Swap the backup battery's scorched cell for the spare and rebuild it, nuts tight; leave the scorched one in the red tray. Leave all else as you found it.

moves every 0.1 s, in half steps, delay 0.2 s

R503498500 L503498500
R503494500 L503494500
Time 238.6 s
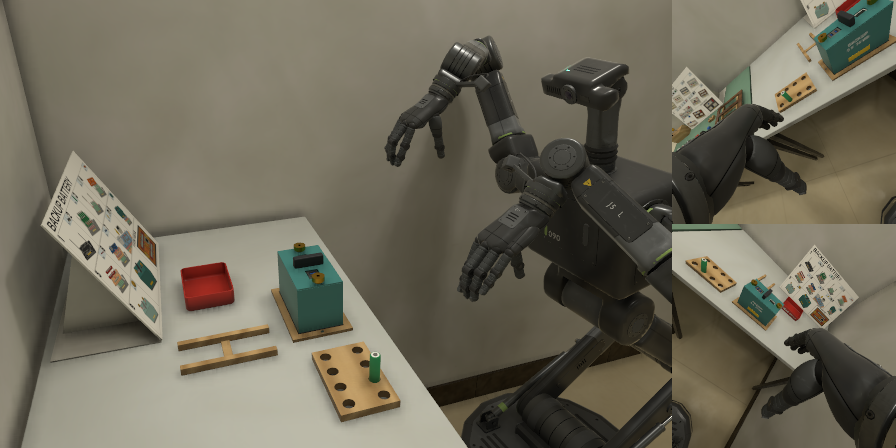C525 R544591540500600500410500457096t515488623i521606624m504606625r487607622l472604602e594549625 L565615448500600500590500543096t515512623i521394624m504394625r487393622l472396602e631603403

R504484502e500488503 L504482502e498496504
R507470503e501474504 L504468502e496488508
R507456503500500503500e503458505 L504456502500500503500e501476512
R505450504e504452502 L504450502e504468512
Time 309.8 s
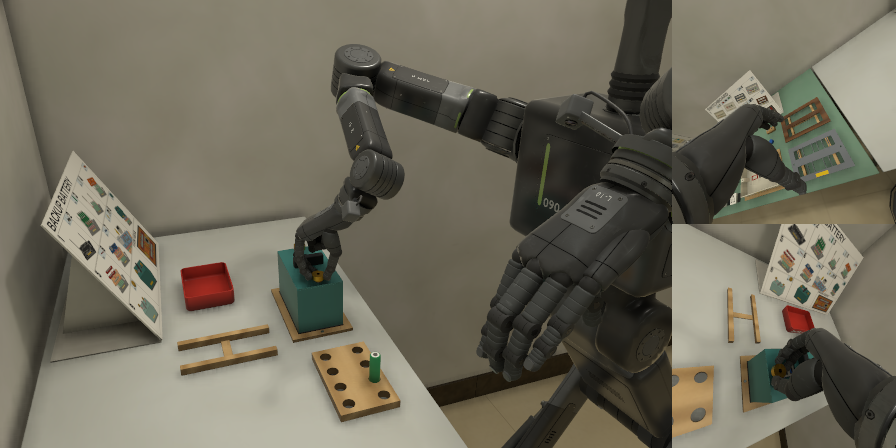C525 R490623467500600501400500507016t516530624i524562625m506559625r490541557l478541551e511547542 L546569348500600500590500543096t515512623i521394624m504394625r487393622l472396602e625562324

R504498502497400500500
R505500504499410498500e539510553
R504500502499418498500
R502498503499426498500
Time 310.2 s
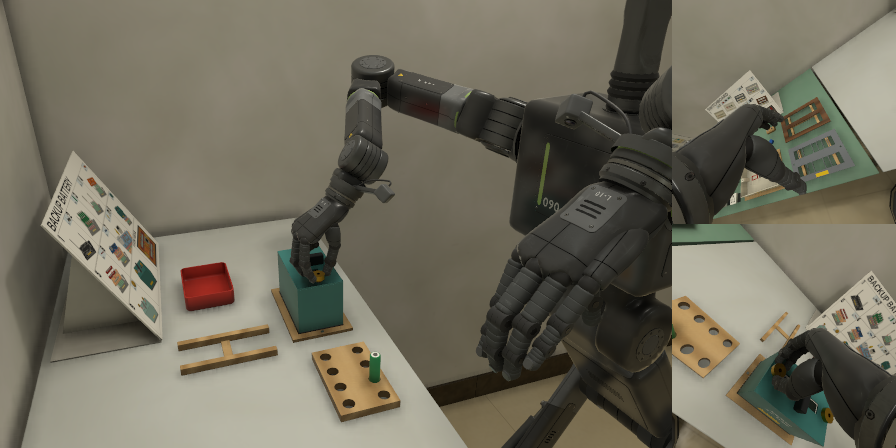C525 R490622467500600501422501437016t516530624i525562625m506559625r490543556l478541551e521552558 L546569348500600500590500543096t515512623i521394624m504394625r487393622l472396602e625562324

R502500503499430498500
R502498503499430498500e499524506
R502498503499428498500t498512496i498490497m500491496e492540499 Le497504500
R502498503499428498500e485540489
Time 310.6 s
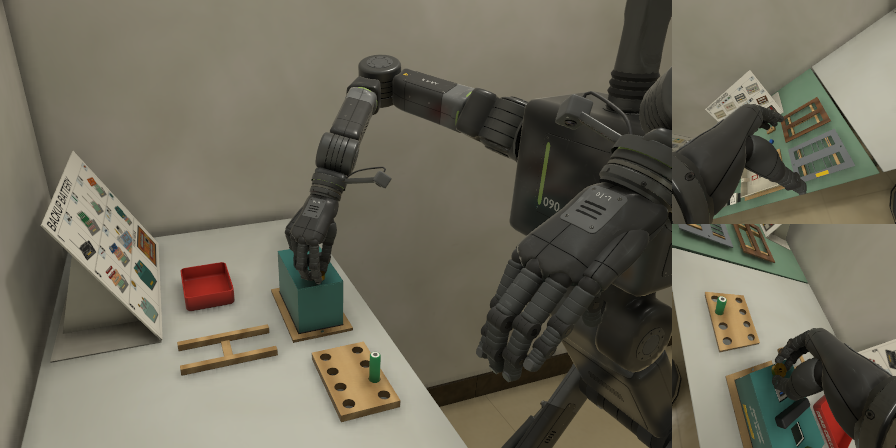C525 R490622467500600501464501407015t516531624i525562625m505560625r490543556l478541551e522554560 L546569348500600500590500543096t515512623i521394624m504394625r487393622l472396602e625562324

R502498503499420498500e474540477
R503498505499406498500
R502498503499392498500
R502500503500386497500
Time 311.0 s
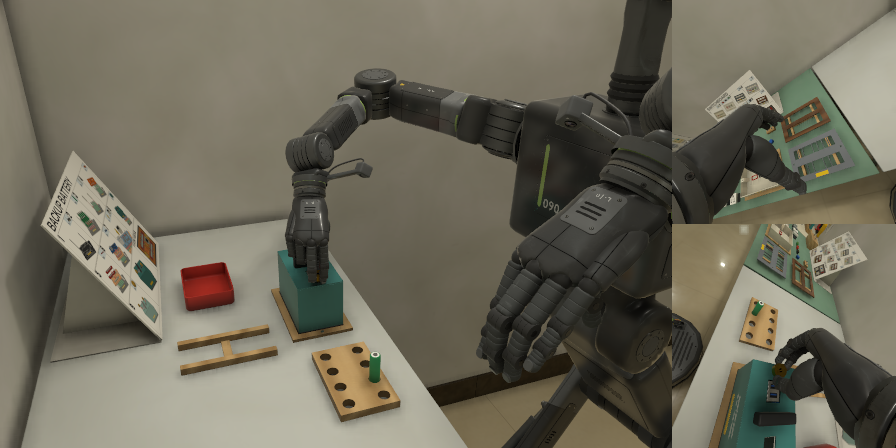C525 R490622467499600501518501402016t514531624i525562625m505560626r490543556l478541551e518562556 L546569348500600500590500543096t515512623i521394624m504394625r487393622l472396602e625563324

R502498503500388497500
R502498503500400497500t503513497e457502418
R502498503500414497500
R501496504502434499500
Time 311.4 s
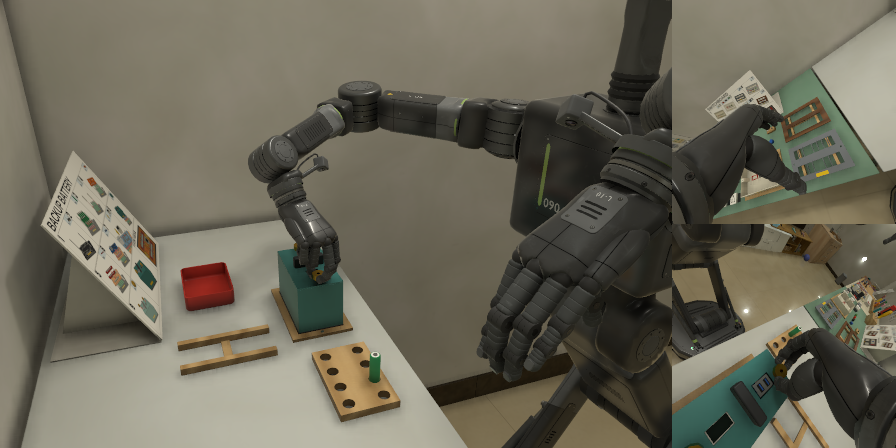C525 R490622467499600500582500442016t512530624i525561625m505561626r490543556l478541551e508564540 L546569348500600500590500543096t515512623i521394624m504394625r487393622l472396602e625563324

R502496503502456499500
R501494504500478500500
Rt504515495
hold
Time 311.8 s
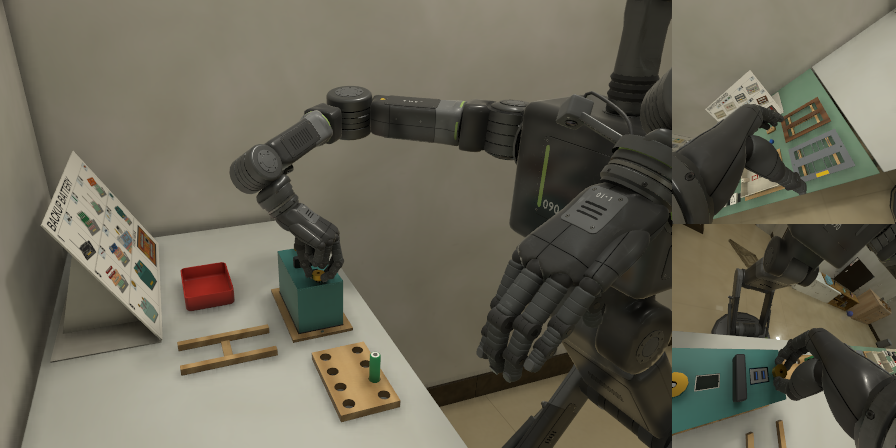C525 R490622467500600500598500481016t513529624i524560625m505560625r490543556l478541551e505564532 L546569348500600500590500543096t515512623i521394624m504394625r487393622l472396602e624563324

hold
hold
R501476502
R499456508500506500500
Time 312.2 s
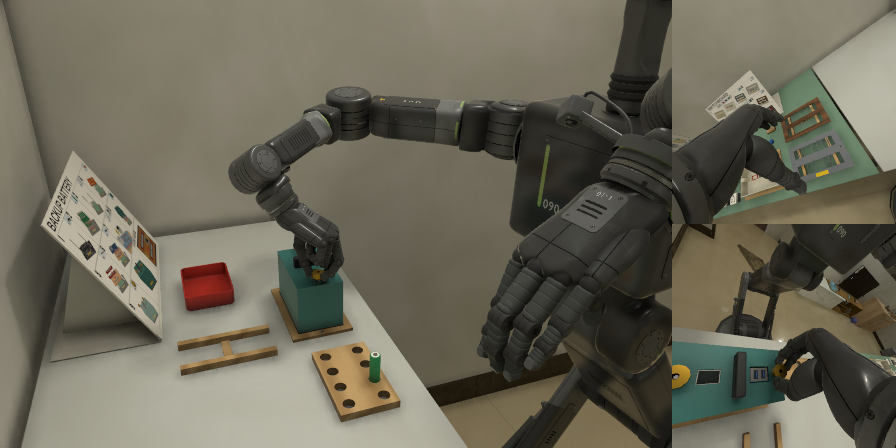C525 R490622467500600500598500482016t514529624i524561625m505559625r490543556l478541551e505564532 L546569348500600500590500543096t515512623i521394624m504394625r487393622l472396602e625563324

R487448534500524500500t502513497i498493498m501494498e514474537
R473458563500544500500t501510498i498494498m501496499
R461472588500562500500
R456490601500570500500t501511497m500495498
